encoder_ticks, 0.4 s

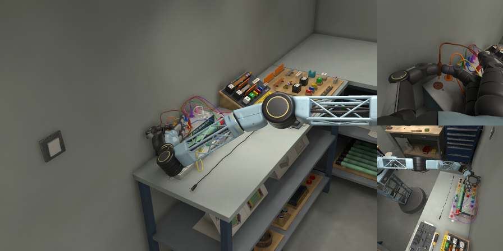R joints -7 92 44 40 36 -87 29, 1083 103 148, 65 -76 0, -76 -65 1, 3, tips 0 -15 158, 30 95 176, 0 11 161, -30 96 176. Torso joints 606. Base. Camera 131 1331 1099, 47 -71 -52, -85 -51 -7
1969,3092,2543,2498,2462,1059,2376,3,0,-15,158,30,95,176,0,11,161,-30,96,176,606,0,0,2048

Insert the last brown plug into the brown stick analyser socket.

1969,3094,2541,2502,2459,1063,2381,0,0,3,145,30,95,176,0,-17,140,-30,95,176,606,0,0,2048
